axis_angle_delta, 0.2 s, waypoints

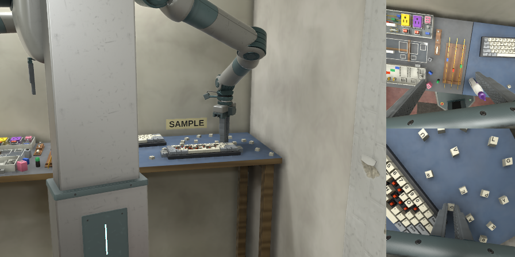R 400 -699 824, 0 0 -100, 51 -86 0, 16. L 569 -18 1073, 0 0 -100, 0 -100 0, 128. Base. Camera -1197 267 1334, 87 -44 -24, -45 -89 0

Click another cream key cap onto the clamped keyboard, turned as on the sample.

right position: -0.1 1.3 3.9; rotation: 0.47 0.88 0.08 0.3; gripper: 1.0
left position: 0.0 0.0 0.0; rotation: -0.67 -0.74 -0.03 0.1
base: 0.0 0.0 0.0
